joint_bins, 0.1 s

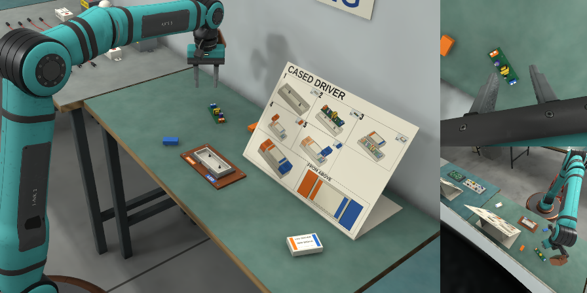R joints 8 12 87 0 81 -39, 778 -102 142, 0 0 -100, -52 86 0, 46. Camera -336 -790 823, 71 40 -58, 50 -86 1

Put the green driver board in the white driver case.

129 131 128 128 124 116 108
